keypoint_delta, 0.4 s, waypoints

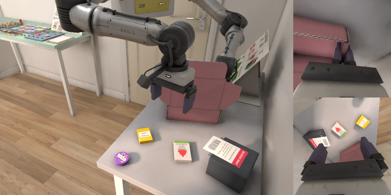R 71 313 470, 0 100 0, -78 0 63, 94. L 313 500 741, 0 100 0, 99 0 -16, 9. Base. Camera 1352, 0 54 84, 100 0 0

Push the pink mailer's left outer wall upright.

R500500500 L487500553491501511510501490 B500500500
